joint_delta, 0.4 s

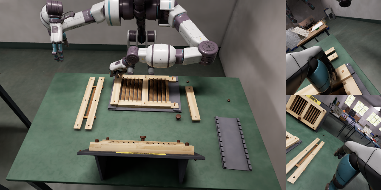R joints 32 70 37 134 77 -100 30, 501 -459 279, 0 0 -100, 100 0 0, 119, tips 21 -14 152, 30 130 154, 6 130 155. L joints 115 30 -92 123 81 -50 4, 494 -140 64, -3 -2 -100, 0 100 -2, 0, tips 30 -54 100, 26 -59 153, 8 -54 93. Torso joints 377. Base. Camera 1493 80 1055, -64 -3 -76, -4 100 0

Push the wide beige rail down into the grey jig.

Rt500500500i500500500m500500500 L500499502499500496500500t501499500i499498501m500500500 B500500500
